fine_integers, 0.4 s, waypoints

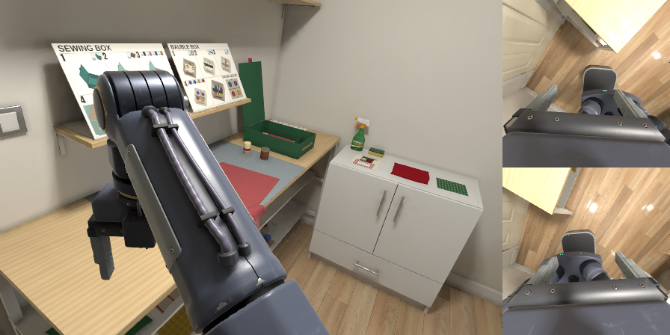R 352 -136 376, 0 0 -100, 0 -100 0, 110. L 387 220 376, 0 0 -100, 0 -100 0, 110. Base. Camera 61 -224 684, 89 -9 -45, -5 -99 9
35249,-13570,37565,-31408,5,38,11000,38730,21976,37614,-31412,3,30,11000,0,0,0

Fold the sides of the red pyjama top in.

35215,-13554,37576,-31412,1,19,11000,38696,21995,37631,-31416,0,13,11000,5093,-10456,938
